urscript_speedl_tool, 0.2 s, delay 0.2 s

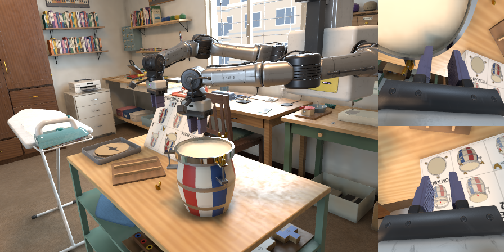R -149 250 1185, 0 100 0, -52 0 85, 28. L 11 291 929, 0 100 1, -78 0 62, 28. Base. Camera 536, -2 29 96, 100 7 0

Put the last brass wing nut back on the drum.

speedl(in_tool([0.000, 0.000, 0.000, 0.00, 0.00, 0.00]), a=5) # right
rq_move(179) # right
speedl(in_tool([0.000, 0.000, 0.000, 0.00, 0.00, 0.00]), a=5) # left
rq_move(179) # left
set_base([0.004, -0.232, 0.60])
